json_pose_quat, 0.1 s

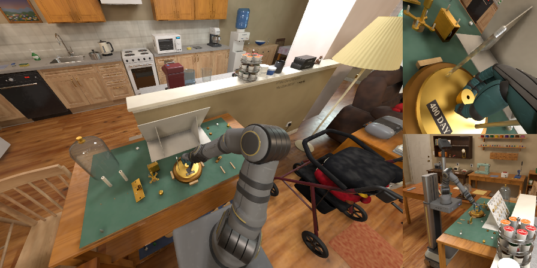R 454 42 60, 0 1 -100, 92 40 0, 23, tips 13 20 104, 17 56 106, 3 56 105. Base. Camera 17 128 710, 68 -27 -68, -37 -93 0
{"arm": {"position": [0.454, 0.042, 0.060], "rotation": [0.004, -0.548, -0.837, -0.005], "gripper": 0.023, "thumb": [0.013, 0.020, 0.104], "index": [0.017, 0.056, 0.106], "middle": [0.003, 0.056, 0.105]}, "base": [0.000, 0.000, 0.000]}

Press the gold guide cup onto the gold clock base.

{"arm": {"position": [0.454, 0.042, 0.076], "rotation": [0.004, -0.545, -0.838, -0.005], "gripper": 0.028, "thumb": [0.013, 0.018, 0.104], "index": [0.017, 0.061, 0.106], "middle": [0.003, 0.060, 0.105]}}
